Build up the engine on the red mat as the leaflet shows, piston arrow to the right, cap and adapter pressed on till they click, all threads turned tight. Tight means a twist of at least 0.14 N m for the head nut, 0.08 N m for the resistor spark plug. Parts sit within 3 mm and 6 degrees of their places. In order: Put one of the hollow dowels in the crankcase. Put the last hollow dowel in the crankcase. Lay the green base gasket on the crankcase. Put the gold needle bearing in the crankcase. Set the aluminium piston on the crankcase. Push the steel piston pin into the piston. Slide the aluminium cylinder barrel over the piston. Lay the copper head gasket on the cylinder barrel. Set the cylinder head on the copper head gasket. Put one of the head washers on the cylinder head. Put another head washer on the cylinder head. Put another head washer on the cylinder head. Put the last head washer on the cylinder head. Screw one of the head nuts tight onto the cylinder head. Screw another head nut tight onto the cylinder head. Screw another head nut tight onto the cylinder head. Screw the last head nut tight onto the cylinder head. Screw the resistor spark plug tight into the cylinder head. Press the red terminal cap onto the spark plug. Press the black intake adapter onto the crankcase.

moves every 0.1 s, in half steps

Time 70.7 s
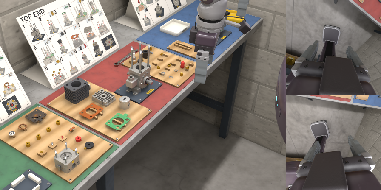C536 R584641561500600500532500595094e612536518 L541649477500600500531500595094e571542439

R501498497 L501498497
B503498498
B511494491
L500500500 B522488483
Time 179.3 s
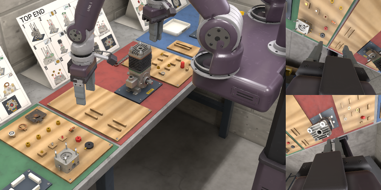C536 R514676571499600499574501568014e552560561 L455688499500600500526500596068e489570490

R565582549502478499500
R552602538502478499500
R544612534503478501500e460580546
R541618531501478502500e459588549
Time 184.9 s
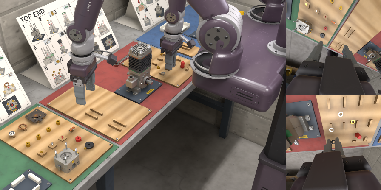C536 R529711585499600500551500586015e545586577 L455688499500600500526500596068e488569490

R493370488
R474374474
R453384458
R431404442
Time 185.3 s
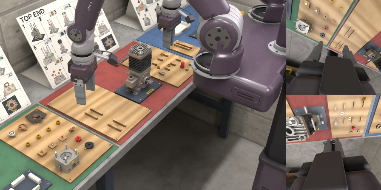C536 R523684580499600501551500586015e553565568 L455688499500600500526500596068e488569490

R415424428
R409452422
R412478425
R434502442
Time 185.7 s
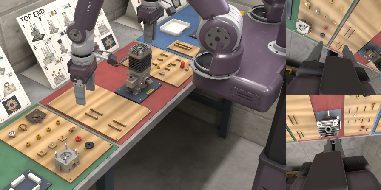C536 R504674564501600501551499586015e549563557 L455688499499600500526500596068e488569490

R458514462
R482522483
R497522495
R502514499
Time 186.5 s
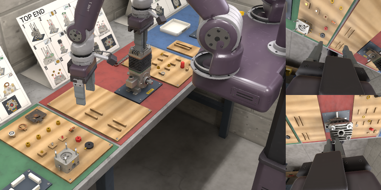C536 R498679559500600500551500586015e544568555 L455688499500600500526500596068e488569490

R501504502
hold
hold
hold
R506498501
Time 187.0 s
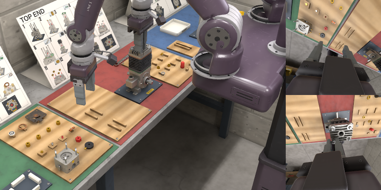C536 R498679559500600500551500586015e543569555 L455688499500600500526500596068e488569490

hold
R504500502
R503502501
R503504501
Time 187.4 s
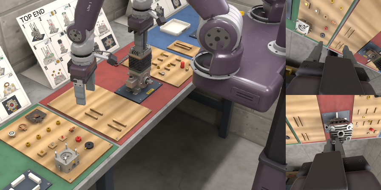C536 R498680559500600500551500586015e543569555 L455688499500600500526500596068e488569490

R503504501
hold
hold
hold
R504504500
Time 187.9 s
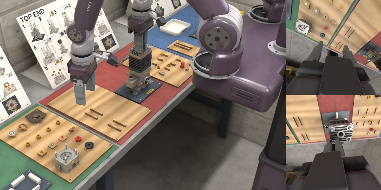C536 R498681559500600500551500586015e543569555 L455688499500600500526500596068e488569490

R504508500
R503508501
R503506501
hold
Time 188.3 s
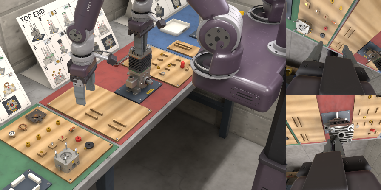C536 R498682559500600500551500586015e542570555 L455688499500600500526500596068e488569490

hold
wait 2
R503498501500500500510
R503498501500500500507
hold
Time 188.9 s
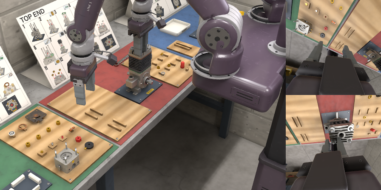C536 R498682559500600500551500586023e542570555 L455688499500600500526500596068e488569490

hold
hold
hold
R504490500
R504474500
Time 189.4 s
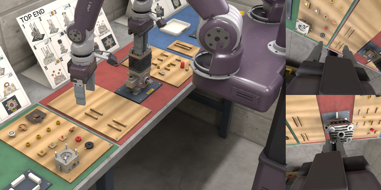C536 R499681559500600500551500586022e543570555 L455688499500600500526500596068e488569490

R510462508
R522458524
R541468548500498500503
R562488574500496500500
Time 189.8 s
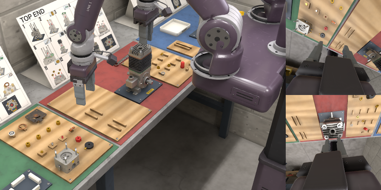C536 R504674566500600500550500586025e548564558 L455688499500600500526500596068e488569490

R575516590499496498500
R578540593501496497500
R569566582502494499500
R553590563
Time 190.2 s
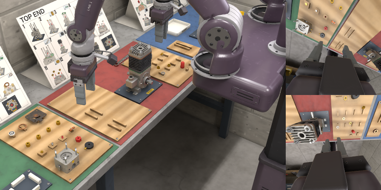C536 R519685585500600499547501588025e552565570 L455688499499600500526500596068e488569490

R536602539502496499500
R518602517503496501500
R508598505503496501500
R504596500
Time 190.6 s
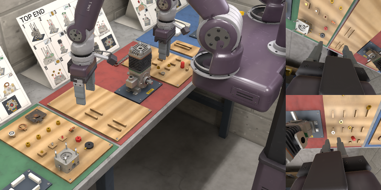C536 R522707588501600499545500589025e545581577 L455688499499600500526500596068e488569490

R502582499501498502500
R502560499501498502500
R503534501
R503514501
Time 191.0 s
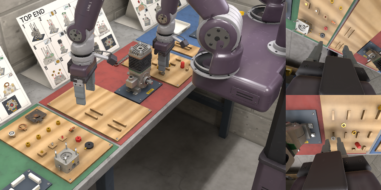C536 R522718588501600500544500590025e541593579 L455688499499600500526500596068e488569490

hold
hold
hold
R502514499
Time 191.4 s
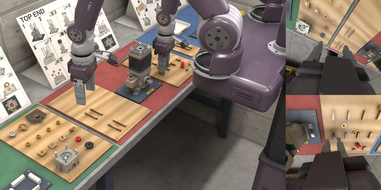C536 R522718588500600500544500590025e541594579 L455688499499600500526500596068e488569490

R503528501
R503526501
R503516501
hold
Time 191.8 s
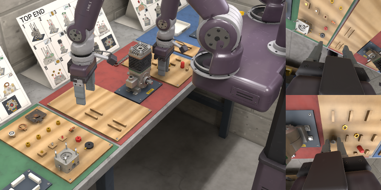C536 R522724588501600500544500590025e540599580 L455688499499600500526500596068e488569490

hold
R502498499
R502500499500500500484
hold
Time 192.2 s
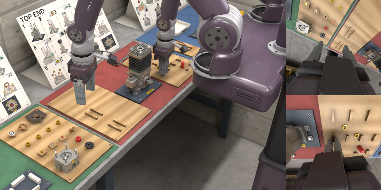C536 R523724588501600500544500590009e540599580 L455688499499600500526500596068e488569490

hold
hold
hold
hold
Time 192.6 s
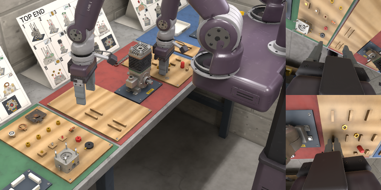C536 R523724588501600500544500590009e540599580 L455688499499600500526500596068e488569490

hold
R502498499500498500514
hold
hold
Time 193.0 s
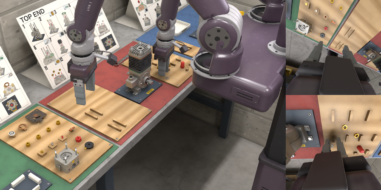C536 R522724588501600500544500590023e540599580 L455688499500600500526500596068e488569490

hold
R506496494
R513492487
R518492480
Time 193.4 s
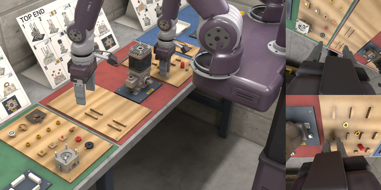C536 R524723587501600500544500590023e540598579 L455688499500600500526500596068e488569490

R519496474
R516498476
hold
R503498498
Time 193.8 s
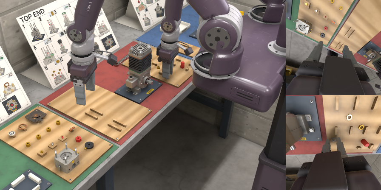C536 R526722583501600500543500590023e540597576 L455688499499600500526500596068e488569490

hold
hold
R502508499
R502518499
R503516501
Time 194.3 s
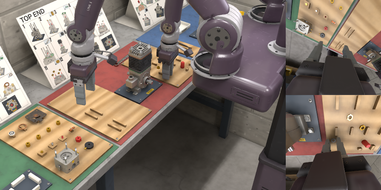C536 R526725583501600500543500590023e540599577 L455688499499600500526500596068e488569490

R503510501
hold
hold
hold
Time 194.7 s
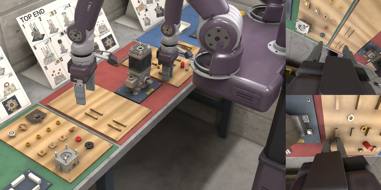C536 R526726583501600500543500590023e539600577 L455688499499600500526500596068e488569490

R502500499501500502485
hold
hold
hold
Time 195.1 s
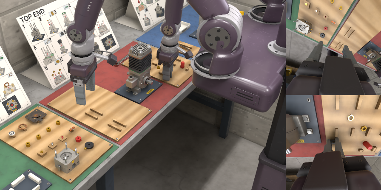C536 R526726583500600500543500590014e539600577 L455688499499600500526500596068e488569490

hold
R503500501500500500494
hold
hold
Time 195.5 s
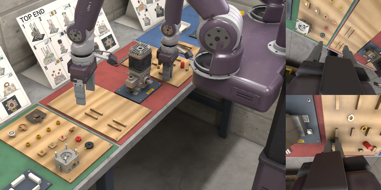C536 R526726583500600500543500590014e539600577 L455688499499600500526500596068e488569490

R503486501
R502466499
R495436496
R489410490
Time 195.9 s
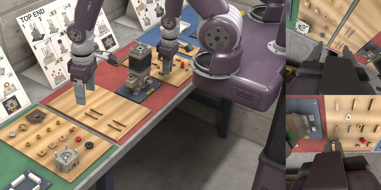C536 R525716582500600501544500590014e541593576 L455688499500600500526500596068e488569490

R484392486
R478382483
R475378482
R475380482
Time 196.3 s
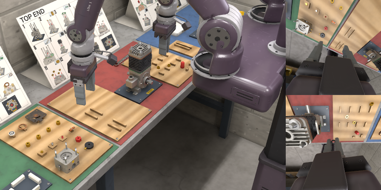C536 R520691579499600501543499590014e548572569 L455688499500600500526500596068e488569490

R474390481
R470408478
R456438471
R446468465
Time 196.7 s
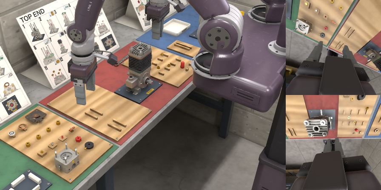C536 R512674573500600501543499590014e553561563 L455688499499600500526500596068e488569490

R453496470
R471514480498500501500
R488522491
R499520498
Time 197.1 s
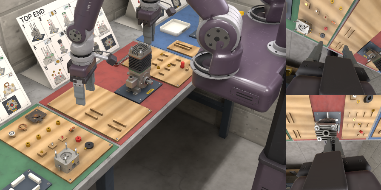C536 R506678570501600500543500590014e548564561 L455688499500600500526500596068e488569490

R504510500
R504502500
hold
hold
R503502501
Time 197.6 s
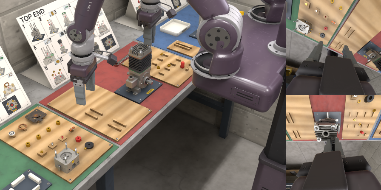C536 R506678570500600500544500590014e548565561 L455688499499600500526500596068e488569490

R503504501
R503504501
R503504501
R503504501
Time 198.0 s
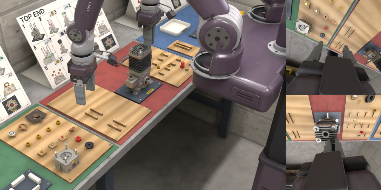C536 R506680570500600500544500590014e547566561 L455688499499600500526500596068e488569490

R503504501
hold
hold
hold
R503504498
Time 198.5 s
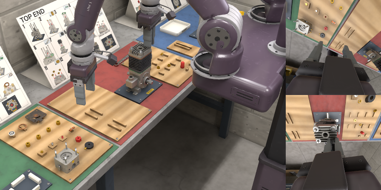C536 R506680570500600500544500590014e547567561 L455688499500600500526500596068e488569490

R503508498
R503508501
R503506501
hold
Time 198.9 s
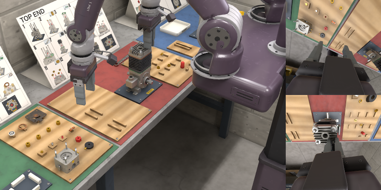C536 R506682570500600500544500590014e546568561 L455688499500600500526500596068e488569490

hold
hold
hold
R503498501500500500510
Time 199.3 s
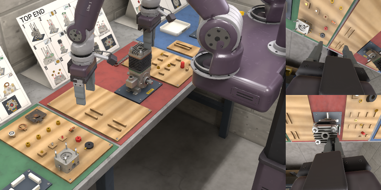C536 R506682569500600500544500590015e546568561 L455688499499600500526500596068e488569490

R503498501500500500508
hold
hold
hold
hold
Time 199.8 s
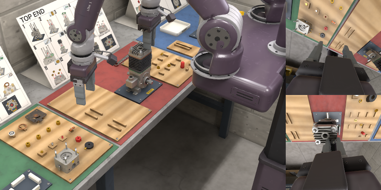C536 R506682570500600500544500590022e546568561 L455688499500600500526500596068e488569490

R503490501
R504472500
R512460512500492500500
R523460530500480500500
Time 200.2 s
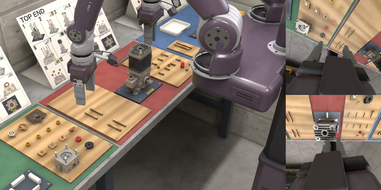C536 R507676571500600500539500592022e548565561 L455688499500600500526500596068e488569490

R534484552500464500503
R546522570500448500500
R551562579500434500500
R550592577500426500500
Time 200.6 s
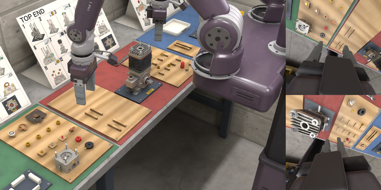C536 R516684586500600499499501600025e551566570 L455688499499600500526500596068e488569490

R547608572502424499500
R548612569503424501500
R546610568503426501500
R543604563503434501500
